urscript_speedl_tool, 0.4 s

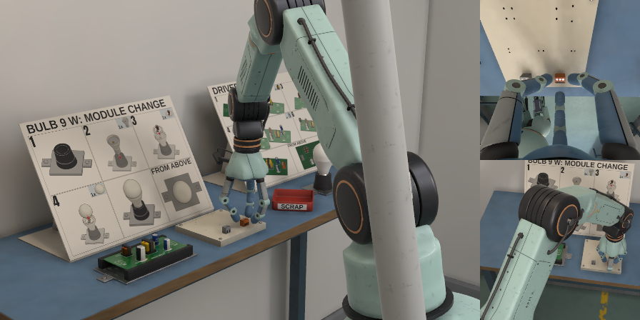R 16 565 1544, 0 100 0, 95 0 32, 29, tips 0 -22 147, 20 12 147, -20 11 147. Camera 607, 0 27 96, 100 0 0

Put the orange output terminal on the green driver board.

speedl(in_tool([0.001, 0.000, 0.025, 0.00, 0.00, 0.00]), a=5)
rq_move(217)
set_thumb([0.000, 0.015, 0.000])
set_index([-0.013, -0.008, 0.000])
set_middle([0.011, -0.008, 0.000])
